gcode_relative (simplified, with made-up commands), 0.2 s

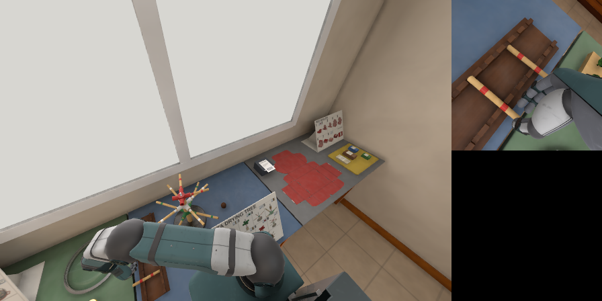R 396 455 57, 55 -9 -83, -84 -6 -54, 18, tips 15 30 124, 23 63 125, 7 64 125. Base. Camera 13 134 966, 65 -35 -67, -48 -88 0

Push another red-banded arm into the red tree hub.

G91 G1 X2.3 Y-0.8 Z-13.7 A0.0 B0.0 C0.0 S17.9
